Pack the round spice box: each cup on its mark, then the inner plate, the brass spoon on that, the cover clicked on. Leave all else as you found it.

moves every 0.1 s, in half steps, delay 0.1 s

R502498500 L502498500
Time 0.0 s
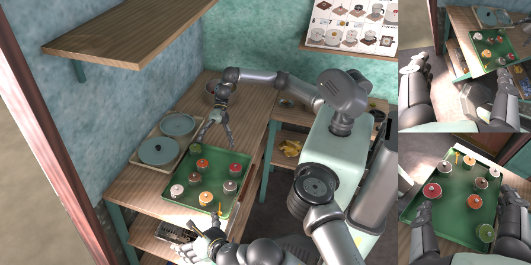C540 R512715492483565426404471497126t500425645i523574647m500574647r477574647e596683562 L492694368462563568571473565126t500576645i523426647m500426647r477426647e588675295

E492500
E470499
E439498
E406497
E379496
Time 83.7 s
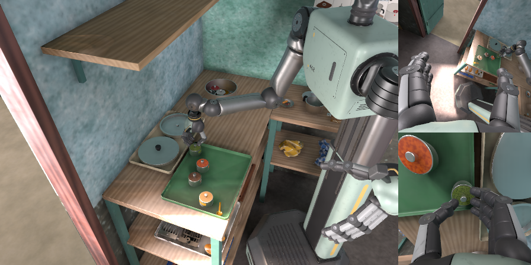C540 R488732510495600502409495541021t500479645i523519646m500519647r477518647e577682525 L564619341428563529515473595126t500576645i523426647m500426647r477426647e684600345

R501512502i500496500m500495500r500494500
R503508501t500505500i500496500m500495500r500495500
Ri500496500m500496500r500496500
Rt500499500i500496500m500499500
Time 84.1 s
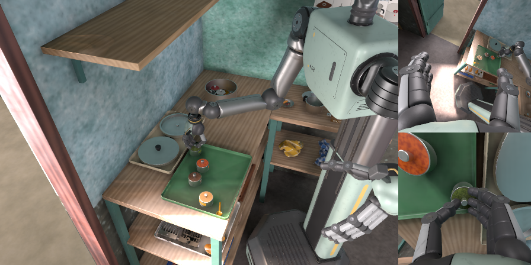C540 R488735510496600502409495541011t500484645i523514646m500513647r477512647e577683523 L564619341428563529515473595126t500576645i523426647m500426647r477426647e684600345

Rt500502499i500500499m500498499r500499499
Rt500505498i500500499m500496498r500498499
Rt500508497i500499499m500495498r500497498
hold
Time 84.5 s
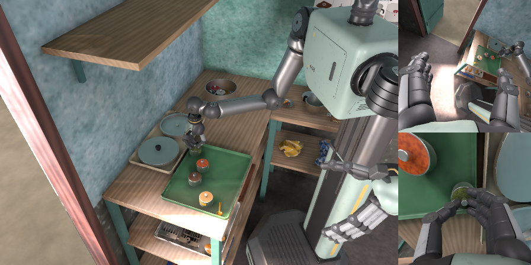C540 R488735510496600502409495541010t500485645i523512645m500513647r477509646e577683523 L564619341428563529515473595126t500576645i523426647m500426647r477426647e684600345

Rm500495498
R501496502m500494498r500499500
R501490502t500505498
R501474502
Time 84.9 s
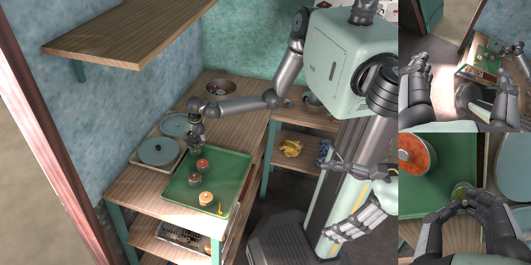C540 R488735510496600502409495541009t500487644i523511645m500514647r477507645e577683523 L564619341428563529515473595126t500576645i523426647m500426647r477426647e684600345

R502454505499500503500
R506432515499504507500
R510416528500506511500
R517418554499508513500
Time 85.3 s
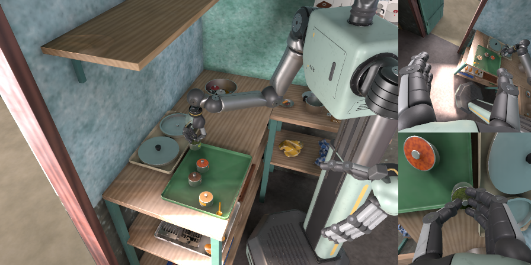C540 R488724512492600502410492543009t500487644i523511645m500514647r477507645e577682528 L564619341428563529515473595126t500576645i523426647m500426647r477426647e684600345

R527436580499510513500
R532462597503510512500
R533480604505508511500
R532492608504508509500e549502527
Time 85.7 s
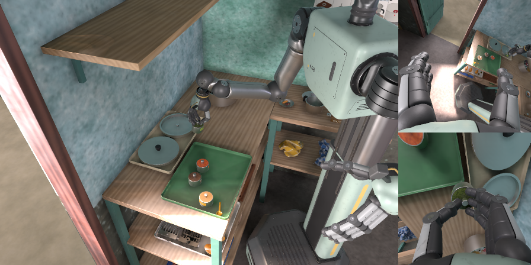C540 R494712529482598504414483548009t500487644i523511645m500514647r477507645e584683539 L564619341428563529515473595126t500576645i523426647m500426647r477426647e684600345

R533498605503510507500
R533498610507510506500
R532500606506510504500
R532498606504510500500
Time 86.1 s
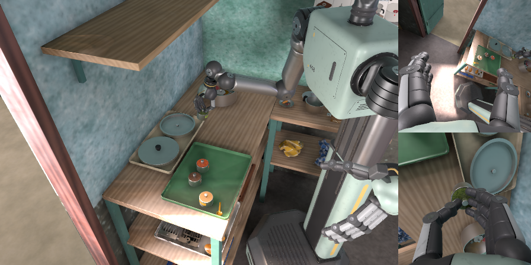C540 R500712552478597509419477553009t500487644i523511645m500514647r477507645e594683542 L564619341428563529515473595126t500576645i523426647m500426647r477426647e684600345

R533500610505510498500
R533498610505510496500
R532498606502510495500
R530498607499510494500
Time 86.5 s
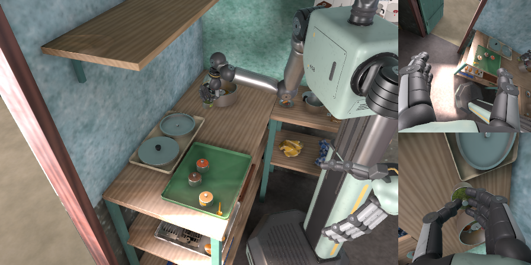C540 R507712575480597512423477559009t500487644i523511645m500514647r477507645e597683542 L564619341428563529515473595126t500576645i523426647m500426647r477426647e684600345

R531498609499510492500m500492497
R532498608496508491500
R532498608496508491500
R529500601494508492500
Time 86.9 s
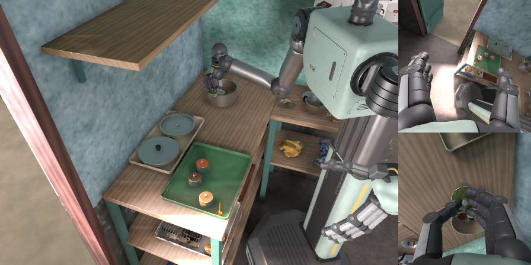C540 R514712598487599510425483564009t500487644i523511645m500513647r477507645e591682546 L564619341428563529515473595126t500576645i523426647m500426647r477426647e684600345

R527502591494508492500
R520508565495506493500
R513514540498506496500
R506510519
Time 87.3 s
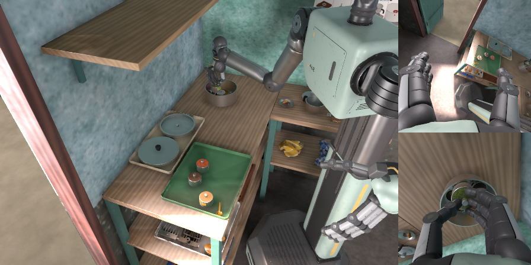C540 R519714615492600506428490569009t500487644i523511645m500513647r477507645e584678552 L564619341428563529515473595126t500576645i523426647m500426647r477426647e684600345

hold
R502498499500500500500
hold
hold
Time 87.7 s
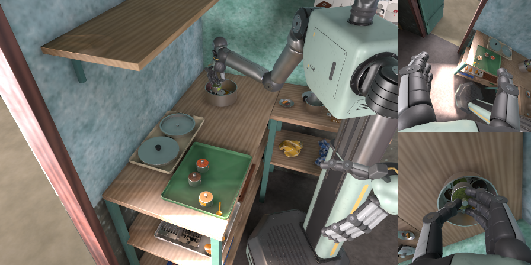C540 R519715616493600507429490569009t500487644i523511645m500513647r477507645e583678553 L564619341428563529515473595126t500576645i523426647m500426647r477426647e684600345

hold
hold
R501498497
hold
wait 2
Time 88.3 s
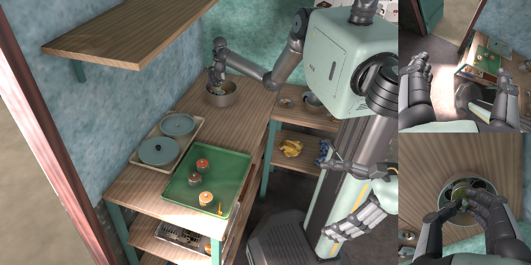C540 R519715616493600507429490569009t500487644i523511645m500513647r477507645e584678553 L564619341428563529515473595126t500576645i523426647m500426647r477426647e684600345

R507510495
R509526490
R505544491
R501554497
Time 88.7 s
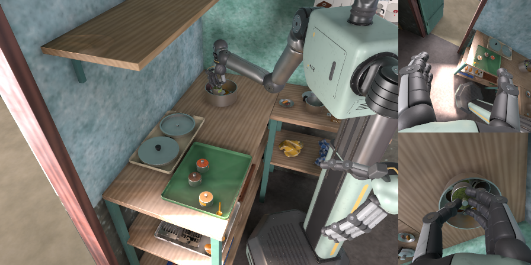C540 R520719615493600507429490569009t500487644i523511645m500513647r477507645e584679551 L564619341428563529515473595126t500576645i523426647m500426647r477426647e684600345

R502560499
R503558501
R501548502
R502534504
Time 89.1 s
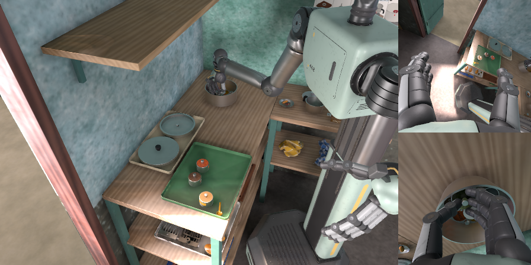C540 R520732614493600506429491569009t500487644i523511645m500513647r477507645e581680545 L564619341428563529515473595126t500576645i523426647m500426647r477426647e684600345

R503518501
R503508501
hold
hold
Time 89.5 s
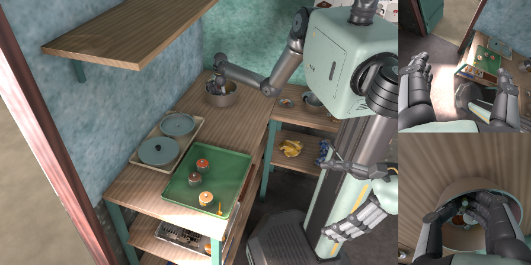C540 R520736615493600506429490569009t500487644i523511645m500513647r477507645e580680544 L564619341428563529515473595126t500576645i523426647m500426647r477426647e684600345

hold
R503502501t500503499
R503504501t500501500m500497499
R502502499t500499500m500501500
Ri500501500r500501500
R503498501t500498500i500502500m500501500r500502500
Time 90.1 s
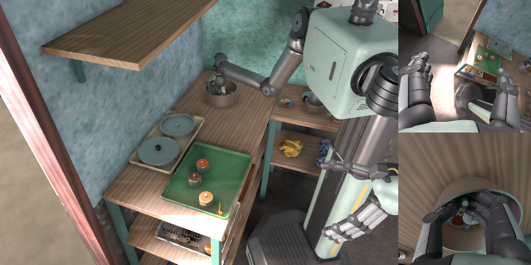C540 R520736615493600507429490569010t500487644i523511645m500514647r477507645e580680544 L564619341428563529515473595126t500576645i523426647m500426647r477426647e684600345

R502492499m500501500
R500474500t500497500i500503500m500502500r500503500
R500452500t500494500i500505500m500504499r500507500
R502428495503498503500t500495500i500506501r500509501
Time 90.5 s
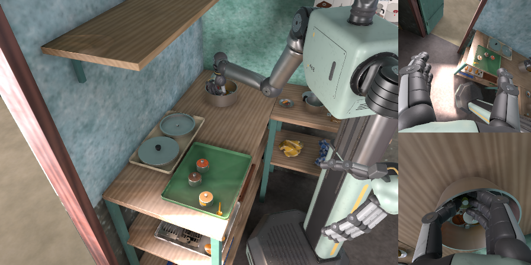C540 R520734615493600507429490569013t500485644i523512645m500516647r477509645e580680544 L564619341428563529515473595126t500576645i523426647m500426647r477426647e684600345

R499412483509496505500
R492424451515492500500t500498501m500501500r500505501e558502527
R483446416524488494500e574496539
R478476392525488493500e576490543
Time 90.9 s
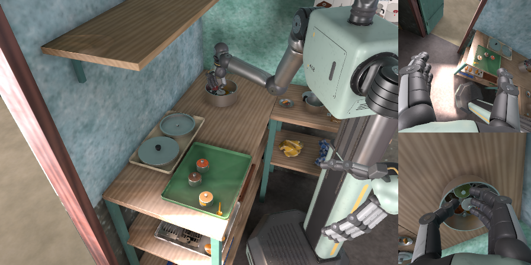C540 R519717610491599513427484566021t500480644i523518646m500519646r477517646e589681549 L564619341428563529515473595126t500576645i523426647m500426647r477426647e684600345

R479494387524488496500e559482548
R478502385521486497500e537476554
R477504388518484501500e512470558
R477504388515484504500e493468558
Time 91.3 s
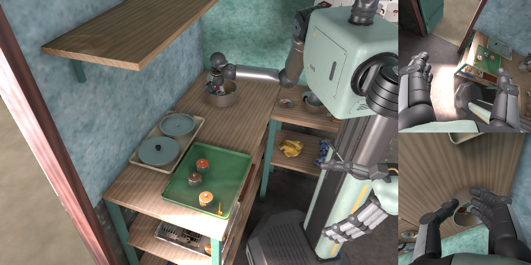C540 R514714587493595531420476555022t500480645i523518646m500519647r477518646e602677560 L564619341428563529515473595126t500576645i523426647m500426647r477426647e684600345

R477502388513484505500e474468551
R478500390511484506500
R477500388509484509500
R478500392505486511500
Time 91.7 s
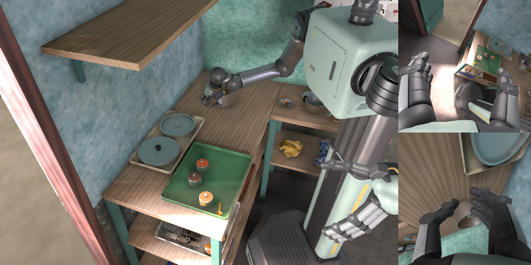C540 R509714562486590541415468542022t500480645i523518646m500519647r477518646e597669572 L564619341428563529515473595126t500576645i523426647m500426647r477426647e684600345

R478500392502486510500
R478500390500486511500
R476498390498486510500
R476498390497488508500
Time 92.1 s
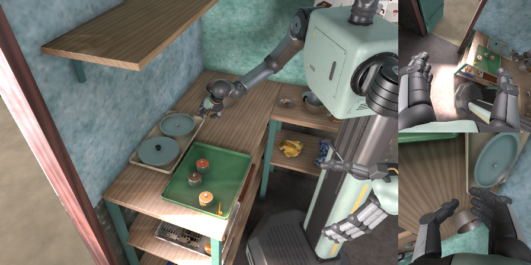C540 R504715539475587542414460532022t500480645i523518646m500519647r477518646e584666574 L564619341428563529515473595126t500576645i523426647m500426647r477426647e684600345

R476498390495488504500
R476498390493490503500
R476498390491490500500
R476498392489492496500
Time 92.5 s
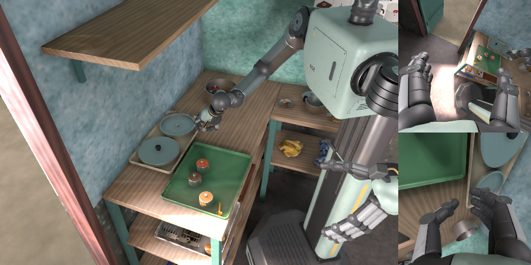C540 R499715515469587538413458526022t500480645i523518646m500519647r477518646e572669564 L564619341428563529515473595126t500576645i523426647m500426647r477426647e684600345

R476500392488494492500
R477502392486494489500
R477506392485494487500
R476514397486494482500
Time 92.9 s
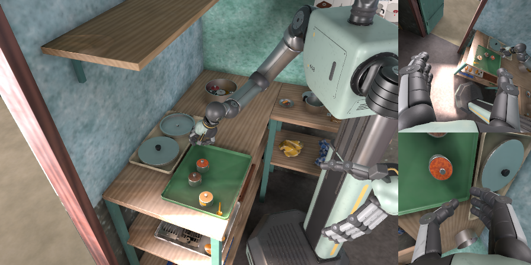C540 R493715487473592527409466524022t500480645i523518646m500519647r477518646e564676538 L564619341428563529515473595126t500576645i523426647m500426647r477426647e684600345

R478524400485494480500
R481538417480494480500
R484552433479494481500
R493550464478496484500
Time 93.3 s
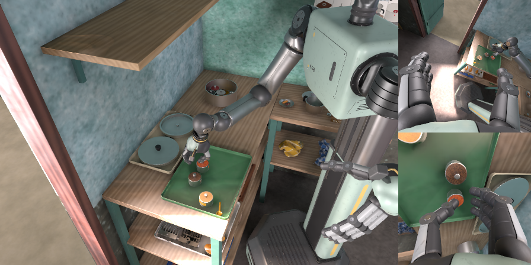C540 R488722467487598515404484523022t500480645i523518646m500519647r477518646e564677514 L564619340428563529515473595126t500576645i523426647m500426647r477426647e684600345

R499540487476496486500
R501524502484498494500
hold
hold
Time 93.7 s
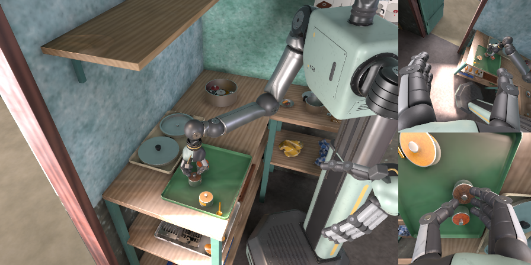C540 R488730463495600502403495522022t500480645i523518646m500519647r477518646e568678507 L564619341428563529515473595126t500576645i523426647m500426647r477426647e684600345

hold
hold
hold
hold
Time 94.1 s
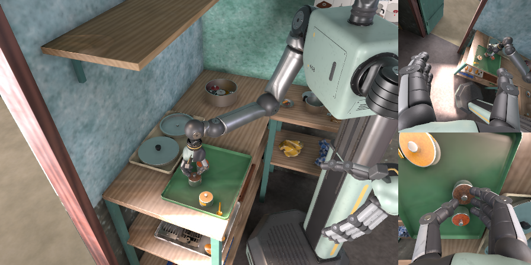C540 R488730463495600502403494522022t500480645i523518646m500519647r477518646e569678507 L564619341428563529515473595126t500576645i523426647m500426647r477426647e684600345

R500498504
hold
R502498504
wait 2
R502510504497500499500
